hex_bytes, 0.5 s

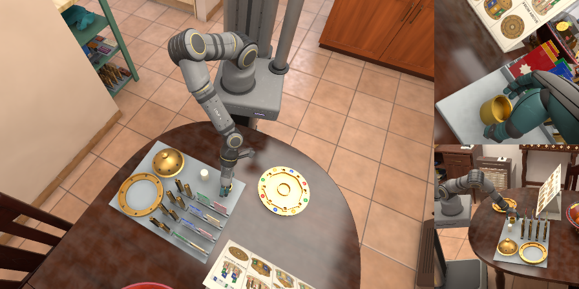R 18 874 311, 0 100 1, -28 0 -96, 58, tips 13 4 104, 18 74 106, 4 75 105. Base. Camera 918, -2 87 49, 100 2 0

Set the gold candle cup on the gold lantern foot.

80180582A8008008004DA7FE8248048007E58008017EA800800800800
